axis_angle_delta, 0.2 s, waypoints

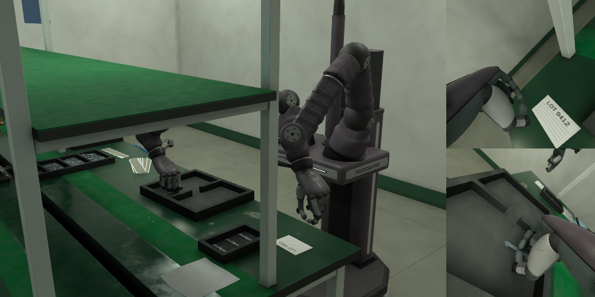R 714 -144 7, 0 0 -100, -11 99 0, 0, tips 17 31 121, 17 51 123, 7 36 72, -9 34 64, -22 33 57. L 624 449 84, 0 0 -100, -22 -98 0, 3, tips 17 -28 121, 17 -55 123, 7 -37 68, -9 -35 59, -22 -35 53. Camera 1544 1262 671, -58 -76 -29, -79 61 -2

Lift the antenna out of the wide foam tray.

right position: 0.0 -0.1 0.5; rotation: -0.55 0.33 -0.76 0.1; gripper: 0.0; thumb: 0.0 0.3 -0.1; index: 0.0 -0.3 -0.2; middle: 0.0 0.0 0.0; ring: 0.0 0.0 0.0; little: 0.0 0.0 0.0
left position: -0.2 -0.1 0.6; rotation: -0.02 -0.03 -1.00 6.2; gripper: 0.0; thumb: 0.0 -0.2 -0.2; index: 0.1 0.4 -0.2; middle: 0.0 0.0 0.0; ring: 0.0 0.0 0.0; little: 0.0 0.0 0.0
